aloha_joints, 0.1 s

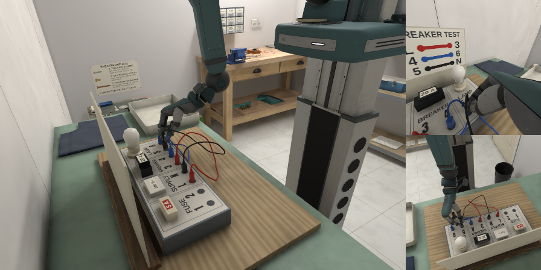R joints 12 65 123 -60 54, 544 -62 109, 50 40 -77, 61 -79 -1, 0, tips 17 41 124, 16 56 125, 6 44 67. Torso joints 824. Camera 697 591 461, -34 -81 -47, -91 41 -5
[0.202, 1.135, 2.149, -1.041, 0.948, 0.00, 0.017, 0.041, 0.124, 0.016, 0.056, 0.125, 0.006, 0.044, 0.067, 0.824]

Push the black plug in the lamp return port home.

[0.199, 1.171, 2.121, -1.038, 0.949, 0.00, 0.016, 0.054, 0.119, 0.018, 0.044, 0.120, 0.006, 0.044, 0.065, 0.823]
